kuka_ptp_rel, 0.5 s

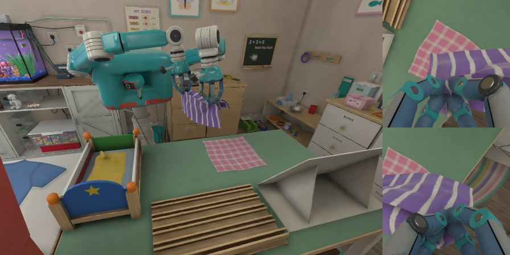R joints 117 8 -73 59 -74 88 101, 432 128 306, 10 14 -99, -90 43 -3, 0, tips 0 -2 123, 7 0 122, 0 11 123, -11 0 119. L joints 102 39 -71 60 -90 103 -74, 585 186 307, 11 13 -99, -41 -90 -16, 8, tips 0 12 121, 8 0 123, 0 -9 123, -8 0 123. Torso joints 390. Base. Camera 1120 -164 546, -78 38 -50, 42 90 3

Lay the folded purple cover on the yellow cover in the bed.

R: PTP_REL {A1 0.00, A2 -0.75, A3 -0.14, A4 -1.55, A5 0.01, A6 0.20, A7 -0.86}
L: PTP_REL {A1 -0.16, A2 -0.35, A3 -0.12, A4 -1.19, A5 -0.15, A6 -0.31, A7 -1.38}
L: GRIP(0.0)
SET_base({forward 6.6, left -13.6, turn_left -12.81})
